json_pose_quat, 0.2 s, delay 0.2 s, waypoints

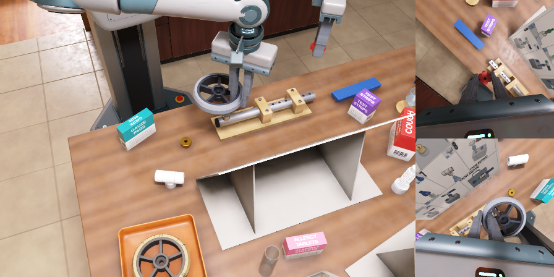R 640 76 158, 0 0 -100, -77 -63 0, 16. L 594 340 183, 0 0 -100, 75 -67 0, 35. Camera 1137 -265 806, -53 27 -80, 46 89 0
{"right": {"position": [0.640, 0.076, 0.158], "rotation": [0.000, 0.904, -0.428, -0.001], "gripper": 0.016}, "left": {"position": [0.594, 0.340, 0.183], "rotation": [0.002, -0.913, -0.408, 0.000], "gripper": 0.035}}

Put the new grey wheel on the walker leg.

{"right": {"position": [0.636, 0.104, 0.158], "rotation": [0.001, 0.906, -0.424, -0.002], "gripper": 0.000}, "left": {"position": [0.594, 0.339, 0.183], "rotation": [0.000, -0.914, -0.405, 0.001], "gripper": 0.025}}
